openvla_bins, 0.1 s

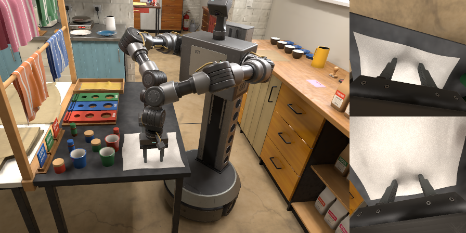R -113 94 1187, -6 85 52, -99 3 -15, 56. L -89 178 1054, -5 85 52, -99 3 -16, 56. Base. Camera 722, 5 -85 -52

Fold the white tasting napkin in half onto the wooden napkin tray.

128 128 128 128 128 128 111 128 128 128 128 128 128 111 128 128 128
